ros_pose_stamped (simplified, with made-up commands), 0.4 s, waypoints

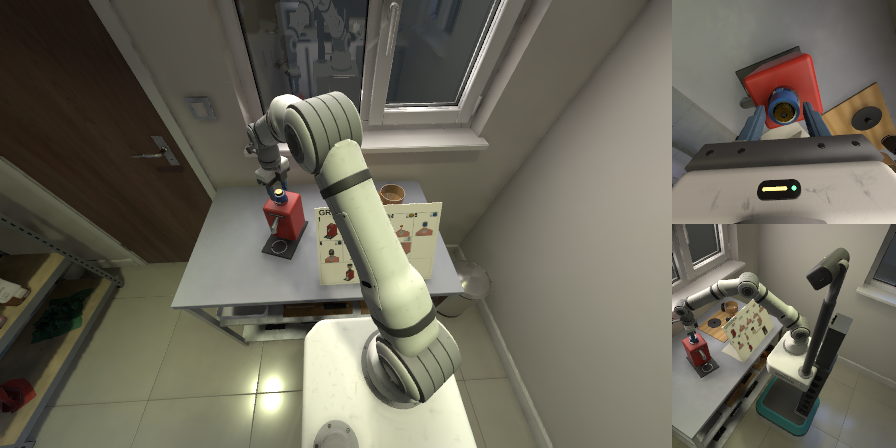R 601 320 1036, 0 0 -100, 83 -56 0, 54. Base. Camera 0 146 1600, 62 -3 -79, -5 -100 0
pose: {position: {x: 0.6007, y: 0.3196, z: 1.0357}, orientation: {x: 0.882, y: 0.471, z: -0.002, w: 0.001}}
gripper: {position: 0.0539}
base: {forward: 0.0000, left: 0.0000, turn_left: 0.000}

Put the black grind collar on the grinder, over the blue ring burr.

pose: {position: {x: 0.6152, y: 0.2806, z: 1.0699}, orientation: {x: 0.886, y: 0.464, z: 0.000, w: 0.001}}
